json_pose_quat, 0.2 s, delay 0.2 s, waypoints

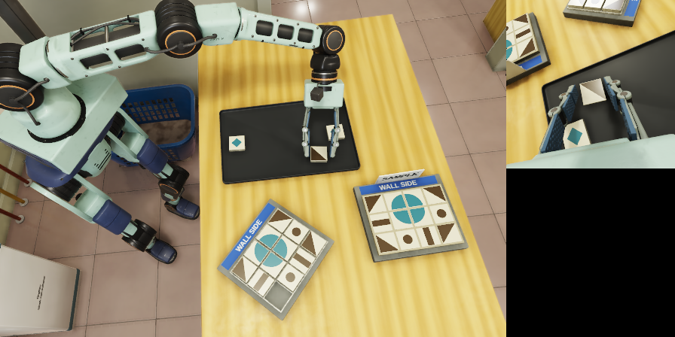R 637 259 35, 24 -60 -77, -93 -37 0, 55. Base. Camera 738 -206 880, -26 36 -90, 90 43 -9
{"arm": {"position": [0.637, 0.259, 0.035], "rotation": [0.192, 0.778, -0.527, 0.281], "gripper": 0.055}, "base": [0.000, 0.000, 0.000]}

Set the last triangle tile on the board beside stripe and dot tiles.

{"arm": {"position": [0.637, 0.259, 0.036], "rotation": [0.192, 0.781, -0.521, 0.284], "gripper": 0.037}, "base": [0.001, 0.000, 0.000]}
